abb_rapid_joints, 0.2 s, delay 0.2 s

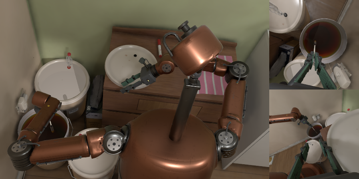R joints 106 40 -80 101 -63 39 -11, 486 218 820, -17 72 -67, 96 -2 -27, 46. L joints -33 75 23 117 71 -62 20, 397 639 540, 15 2 -99, -11 99 0, 5. Torso joints 141. Camera -402 246 2173, 54 -5 -84, 8 -99 11
T_ROB_R: MoveAbsJ [106.2,40.2,-79.9,101.2,-63.0,39.5,-10.7], vmax, fine, tool0;
T_ROB_R: g_MoveTo 45.9;
T_ROB_L: MoveAbsJ [-33.1,75.3,23.4,117.4,70.7,-62.1,19.5], vmax, fine, tool0;
T_ROB_L: g_MoveTo 5.2;
Set_torso [141.1];

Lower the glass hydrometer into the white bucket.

T_ROB_R: MoveAbsJ [106.2,40.2,-79.9,101.1,-63.0,39.5,-10.8], vmax, fine, tool0;
T_ROB_L: MoveAbsJ [-26.5,73.6,12.0,113.0,65.6,-57.6,19.8], vmax, fine, tool0;
T_ROB_L: g_MoveTo 2.3;
